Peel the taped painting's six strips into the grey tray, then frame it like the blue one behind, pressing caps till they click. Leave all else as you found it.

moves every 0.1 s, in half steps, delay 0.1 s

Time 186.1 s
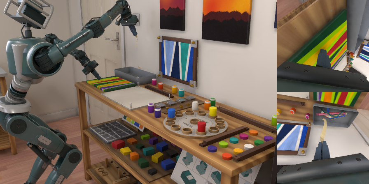C517 R493552747537586536427502569001e438535667 L429630760563576485574435481000e335565808

R509506527529546513500
R509506523527542513500
R505506517520532510500
R503504514511520506500
R503502507507510503500
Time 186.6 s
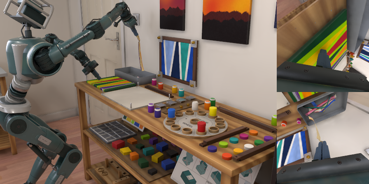C517 R494553752541582541455480587001e439537669 L429630760563576485574435481000e335565808

hold
hold
hold
hold
hold
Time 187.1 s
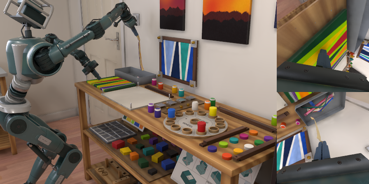C517 R495553752542581541456478587001e439537669 L429630760563576485574435481000e335565808

hold
hold
hold
hold
hold
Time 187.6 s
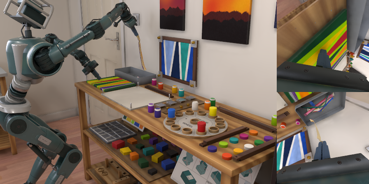C517 R495553752542581541456478587001e439537669 L429630760563576485574435481000e335565808

hold
hold
hold
hold
hold
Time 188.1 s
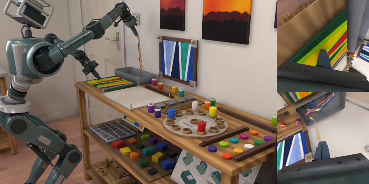C517 R495553752542581541456478587001e439537668 L429630760563576485574435481000e335565808

hold
hold
hold
hold
hold
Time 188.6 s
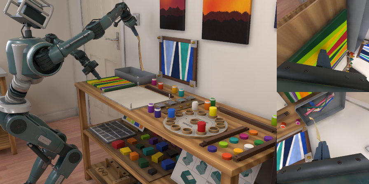C517 R495553752542581541456478587001e439537668 L429630760563576485574435481000e335565808

R500504500498500500500
R500516500496500503500e498498502
R502532500495500505500
R504558499491502508500
R502584500488502512500
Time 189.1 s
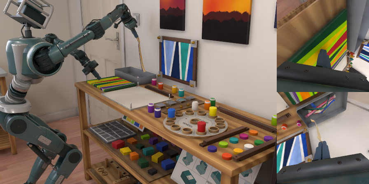C517 R495560752539584538457480588001e439539669 L429630760563576485574435481000e335565808

R499600506488500512500
R494602513490498512500
R485600529496498509500e505538517
R477598547503500504500
R469594561506500501500
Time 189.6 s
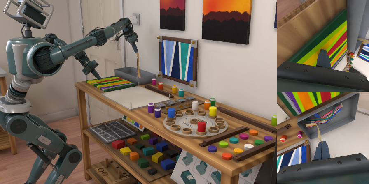C517 R492587758531589533458482589001e442550674 L429630760563576485574435481000e335565808

R466592568508498500510
R465590570510498498505
R463588572512498498512
R461576573514498497500
R461562573518498497514e479536537
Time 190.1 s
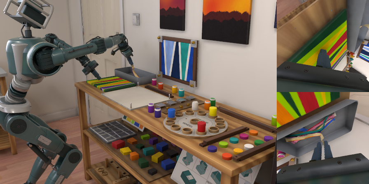C517 R483608775531586541456475586015e439561682 L429630760563576485574435481000e335565808

R459540573520498496500e474522534
R456520576524498495500
R450504577525498493500
R447498575527496493500
R445494572527496495500
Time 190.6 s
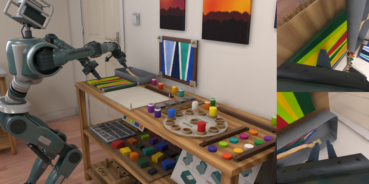C517 R469615797535572560453458578024e431569692 L429630760563576485574435481000e335566808

R447492565528496497500
R459494549522496498500
R476496531514498497500
R491498514
hold
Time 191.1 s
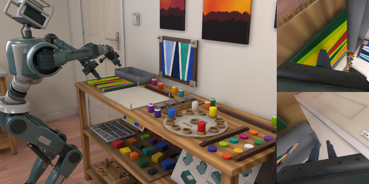C517 R459613809535561572450448569024e427571696 L429630760563576485574435481000e335566808

hold
R508500486494496501500
R516498466486492501500e524480477
R529492437476488501500
R536490414466482503500
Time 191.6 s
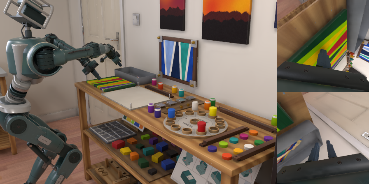C517 R461613804532565568447453570024e430569694 L429630760563576485574435481000e335565808

R543486396460478504500
R548484389456478504500
R547484387456478503500e526468458
R547484385454476503500
R548482383454476505500
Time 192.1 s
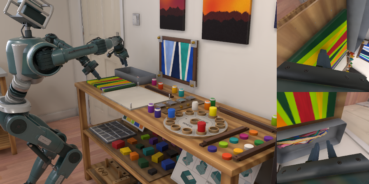C517 R473608775520587544434478572024e441561680 L429630760563576485574435481000e335565808

R547482383456476504500
R533486386459472500500
R514492391463468497500e519472449
R485502403472462491500
R457512415481456487500
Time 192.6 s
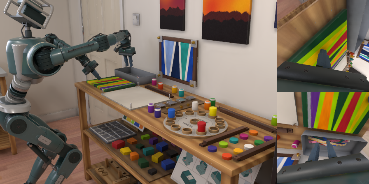C517 R479605743514598513415505552024e447554665 L429630760563576485574435481000e335565808

R437518418485450487500
R425520419489446486500
R419522418491444485500e511488408
R417524418489442484500e504488416
R415524421489442484500e500492427
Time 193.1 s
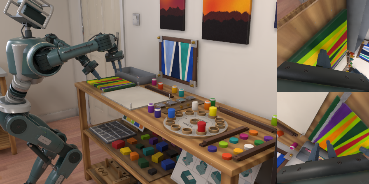C517 R459610721523597512403522504024e451551640 L429630760563576485574435481000e335566808

R415524421489442486500e498498429
R420524422491444485500e495502434
R423526427491448485500e495506444
R438530443492458489500e497510462
R458536461495470493500e499512476
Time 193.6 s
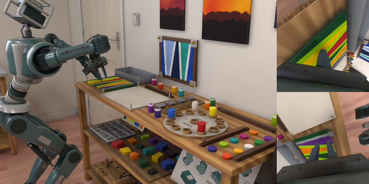C517 R440616703529594517415533459024e450551625 L429630760563576485574435481000e335565808

R478534480497484496500
R492528491
R500516498
hold
hold
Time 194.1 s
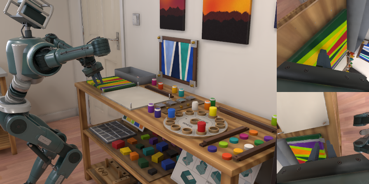C517 R436622699529594518420534450024e451554622 L429630760563576485574435481000e335565808

hold
hold
hold
R503500504
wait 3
R502508500
R504516501
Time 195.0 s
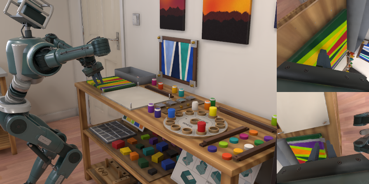C517 R436622699529594518420535450024e451554623 L429630760563576485574435481000e335565808

R509524502500498500500
R509526504
R509522502
R505514503500500500476
R502508502
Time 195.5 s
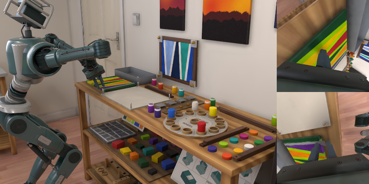C517 R438628699529594518421535450024e451557623 L429630760563576485574435481000e335565808

hold
hold
hold
hold
R502500502
R507494505
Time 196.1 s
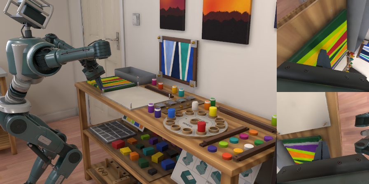C517 R438628700529594518421535450001e451557624 L429630760563576485574435481000e335565808

R512486508
R526470517500504502500
R542456526503510504500
R556442538507518507500
R568434546510526508500e496474513
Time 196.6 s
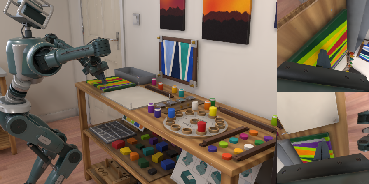C517 R446619705528594519416534457001e451554624 L429630760563576485574435481000e335565808

R575430553512532508500e497472525
R578428556514534508500e498478531
R580428554514534509500e499482537
R582426553514534509500e498482543
R579424552514532508500e497482549
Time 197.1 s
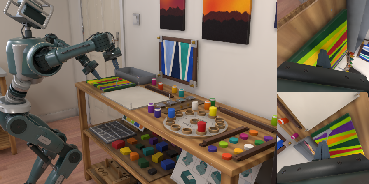C517 R467599719526594522405529488001e450548633 L429630760563576485574435481000e335565808

R575420551511530506500e494480554
R573414549511528504500e489472559
R570412547513528502500e484470564
R566410544512528500500
R561410539512526500500
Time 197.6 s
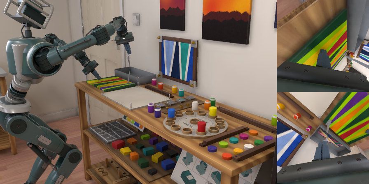C517 R486575732528593525404524517001e447541650 L429630760563576485574435481000e335566808

R549408531512526500500
R535412524515528501500
R523420522518532500500 L502514500
R514442522521538504500
R507468527524542508500
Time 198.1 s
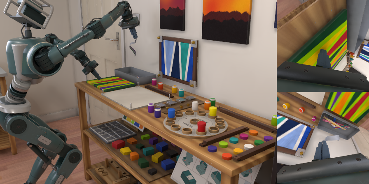C517 R494554739533590530413517546001e439535664 L429630760563576485574435481000e335566808

R504488532527546511500e489492516
R501502535527550513500
R499506535527550515500
R498508533527546515500
R500506531527542513500
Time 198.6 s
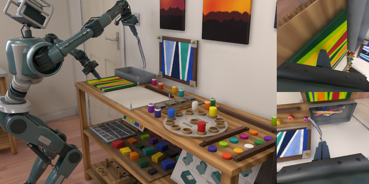C517 R493553747537586535438494578001e438534668 L429630760563576485574435481000e335565808

R499506525520532508500
R499504516511522506500
R502502508505510503500
R502502502
hold
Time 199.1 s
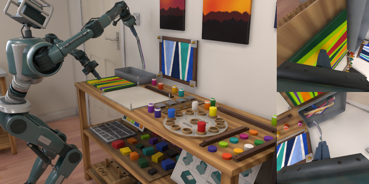C517 R493553751539584538456480588001e437535670 L429630760563576485574435481000e335565808

hold
hold
hold
hold
R502504500
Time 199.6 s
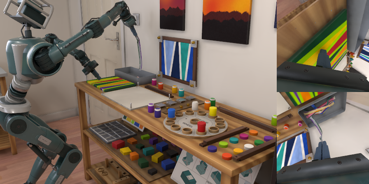C517 R493553751539584538456480588001e437535669 L429630760563576485574435481000e335565808

hold
hold
R502502502
hold
hold
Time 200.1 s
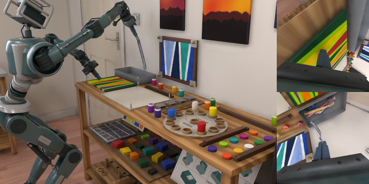C517 R493553751539584538456480588001e438535669 L429630760563576485574435481000e335565808

hold
hold
hold
hold
hold
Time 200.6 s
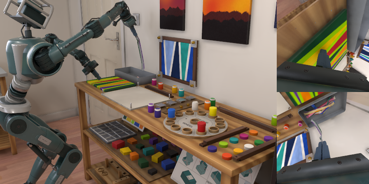C517 R493553751539584538456480588001e438535669 L429630760563576485574435481000e335565808

hold
hold
hold
hold
hold
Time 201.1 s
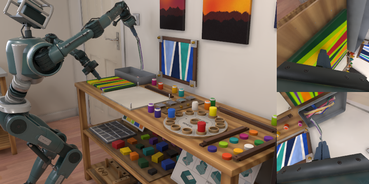C517 R493553751539584538456480588001e438535669 L429630760563576485574435481000e335565808

hold
hold
hold
hold
hold
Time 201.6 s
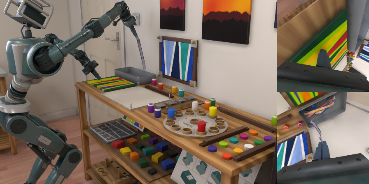C517 R493553751539584538456480588001e438535669 L429630760563576485574435481000e335565808

hold
hold
hold
hold
hold
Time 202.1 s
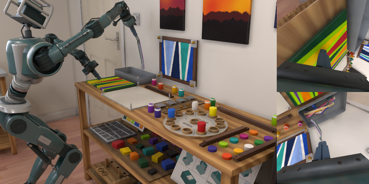C517 R493553751539584538456480588001e438535669 L429630760563576485574435481000e335565808

R502516502498502502500
R502536502497502505500
R502564500493500507500
R502584500490500512500e513526504
R499598506488500512500e509534513
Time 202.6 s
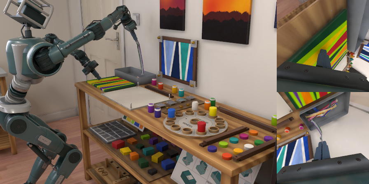C517 R493566751535587534458482589001e440540669 L429630760563576485574435481000e335565808

R494600513490500510500e509540515
R485602529495498507500e509544517
R479598547503498506500e504542522
R471596561507500503500
R467592570508500500510
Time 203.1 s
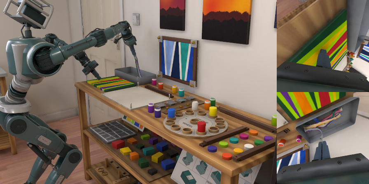C517 R488592760529590533458481589001e441551675 L429630760563576485574435481000e335566808

R463592572510498498505
R463590572510498498511
R463576572512498500500
R462560575516498497517
R460538575519498494500e474522534
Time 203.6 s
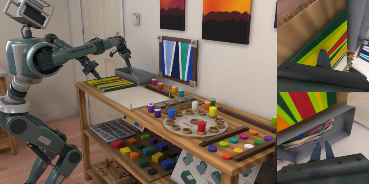C517 R478613780530585542456473586024e436564686 L429630760563576485574435481000e335565808

R454520576523498493500
R452504579527498493500
R448498579531496494500
R447494575531496494500
R452494566529496494500
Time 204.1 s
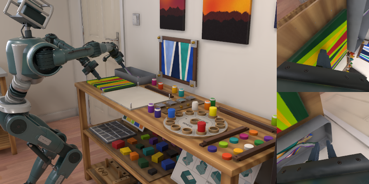C517 R466615799533572561453457577024e431567692 L429630760563576485574435481000e335565808

R463494552524498495500
R478496535516498497500
R491498516
hold
hold
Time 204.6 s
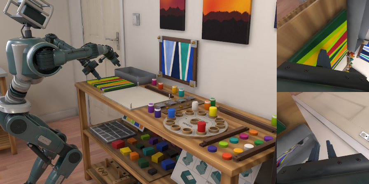C517 R458613809534561572450447568024e427570696 L429630760563576485574435481000e335565808

R502502502
hold
R500502500500500500500
R502502500
hold
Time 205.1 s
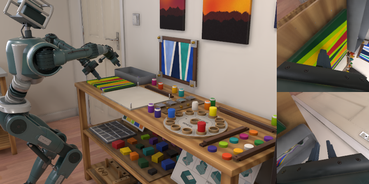C517 R458613809534561572450447568024e427570696 L429630760563576485574435481000e335565808

R502502498 L502512500
R508500486496500501500e510486490 L502502500
R516498468489500504500e520480478 L502492500498500502510
R529492439479500508500e535472463 L502472500498496502508
R538486413472500512500e546466452 L500458500496492503514
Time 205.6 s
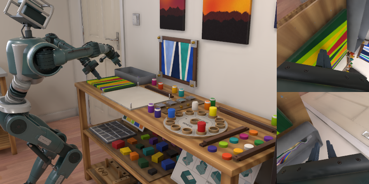C517 R461613804533565568451450571024e429568694 L429629760562577485575436482004e335565808

R545484396466498513500e545464448 L498460502491480506500
R546486389462498514500 L499474504487468509516
R547484387460498514500 L499488504484460513500
R547482385460500514500 L499496504480454514509
R547482385460500516500 L499500504478450514500
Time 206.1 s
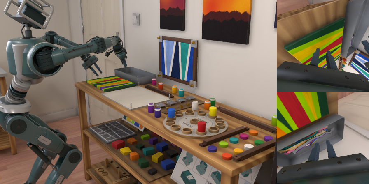C517 R474608773523589540455473585024e441558678 L429621761558581493581443515031e337561807

R547482385462498515520 L499500504479450516509
R535486387466498515500e514480469 L497498505481452516500e523490491
R517494391470496514540e520482455 L497498505481452516509
R484506399481494516532e529484427 L497498505481450516500
R455518405491492516540 L496500503478450514509
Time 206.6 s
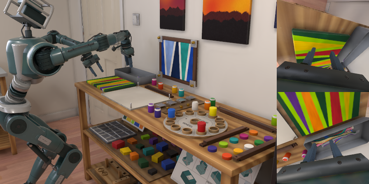C517 R479606744509598515454490588052e447554666 L428621762547588501570462560049e342559805

R435526409499492516537 L496500503478450514500
R424528413503490518539 L496498503481452516508
R421532418503490518500 L498498500481452516500
R426536425503492516500e509518411 L496498501481452516509
R444540444503494514500e503516434 L496498501478450514500
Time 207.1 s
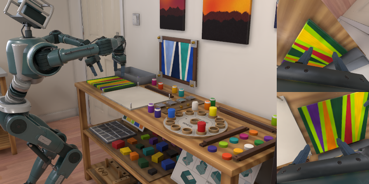C517 R462612723495598517449483584093e452556642 L427620763535594502542482589069e346559803

R462542463502496510500 L496498501478450514509
R480534481 L496500501481452516500e511496494
R493524493500498502500 L498498500481452516509
L498496500480452514500
L498498500478452514508
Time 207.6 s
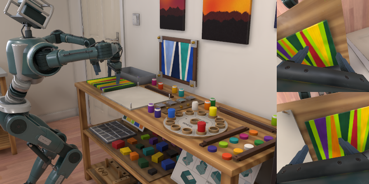C517 R455621715489598518448479583100e453560632 L426620763520598495494506600091e350559802

L498496498479452516500
L498496498481452516500
R500502500 L498502498482456514500e500500500
L500508498486464511500
L500510500491476506500
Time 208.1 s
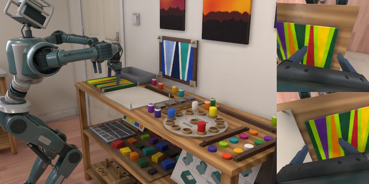C517 R455621716489598518448479583100e453560632 L425619763512598485455519587099e351560801

L500510500494488503500
L500506500
L500502500
hold
hold
hold
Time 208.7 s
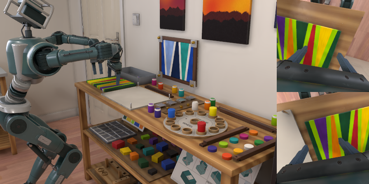C517 R455621716489598518448479583100e453560632 L425621763512598482448521583099e351561801

L500500500
R500498500
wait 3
R512508508 L512508508
R523518516 L525516515
R530530521 L535528522
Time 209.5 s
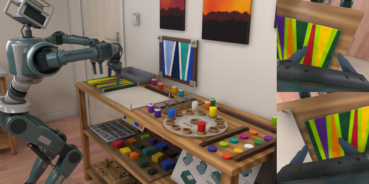C517 R457622717489598518448479583100e453561634 L427622764512598482448521583099e352563801

R530534521 L535534522500498500500
R520536519 L527536513
R507532513 L516534501
R497520515 L512522489
R491508518 L511508484
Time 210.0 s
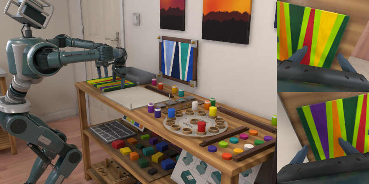C517 R462630721488598518448479583100e454566639 L434631767511598482447521582099e357568798

R489502516 L511500484
R487500519 L513498481
R484492521502500502500e499490516 L514492477e514492489
R482482524 L515482473
R480466524 L513464471
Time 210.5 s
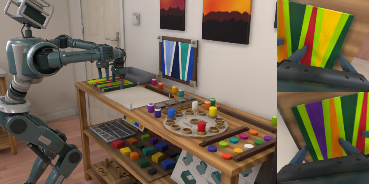C517 R461631724490598515448482584104e453564643 L436631765510598485447518583102e360566796

R476452523507498503506 L509452472493502495508
R469442520 L501444471493502495500
R463442517 L490442471
R451452510 L472452471493500495500
R436468504507498505500 L455466470493498495500e461478522
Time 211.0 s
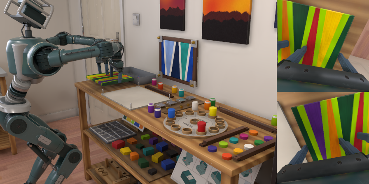C517 R456619725491598515448483584103e453559642 L434619762510598486447517583103e358560797

R426480498e497482486 L441480469
R426488494505496503500 L437488469
R438492496 L448494475
R455494499505498503500 L466494482496498499500
R474496503 L483496487
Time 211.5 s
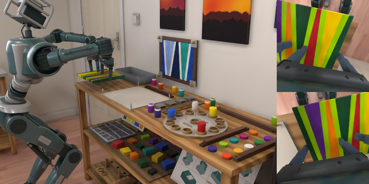C517 R441616723490598516447481582101e452556639 L419616757511598484446519582102e347558802

L496496491
hold
hold
hold
B500498500
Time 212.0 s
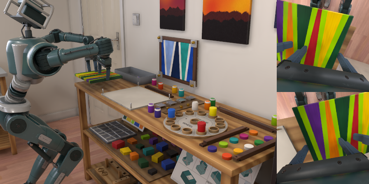C517 R439615723489598516446480582101e452556639 L417616757511598484445520581101e347558803

B500495500
B500491500
B501488500
B501484499
B501481499
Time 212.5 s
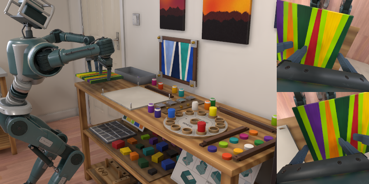C517 R442615718489598516446480582101e455556635 L421616752511598483445520581101e350558798

B500478499
B501475500
B501472499
R498498502502500502510 B501470499
B501468499
